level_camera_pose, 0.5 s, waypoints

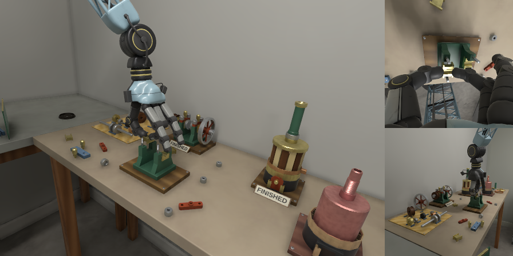R -110 282 613, 14 98 -10, 81 -17 -56, 15, tips 0 -23 158, 30 100 174, 0 16 160, -30 101 173. Base. Camera 1253, 3 36 93, 100 -9 0
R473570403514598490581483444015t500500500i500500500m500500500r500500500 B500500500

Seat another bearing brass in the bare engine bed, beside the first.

R472574403514598490581483444000t500503498i500506497m500496498r500505498
